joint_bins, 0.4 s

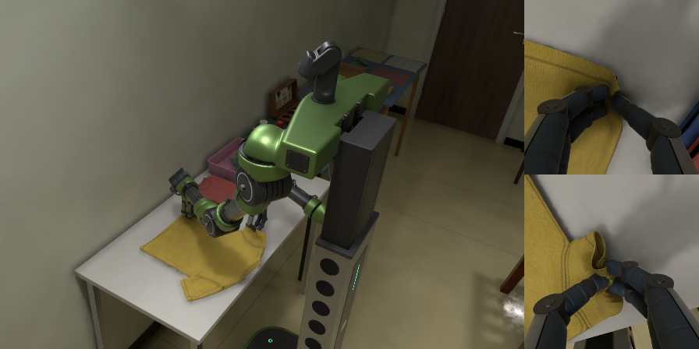R joints 11 -26 126 39 -94 100, 309 -197 32, -1 -1 -100, -28 -96 1, 0, tips 0 -11 145, 12 1 147, -12 2 145. L joints -28 31 57 35 -63 122, 597 -127 21, 0 -3 -100, 22 -98 3, 0, tips 0 7 147, 12 -11 147, -12 -10 147. Torso joints 629. Base. Camera -407 1178 1328, 38 -74 -55, -86 -50 8

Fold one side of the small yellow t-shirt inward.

103 128 149 115 131 165 0 128 128 128 128 128 128 128 128 128 136 121 143 147 122 119 0 128 128 128 128 128 128 128 128 128 128 128 128 128
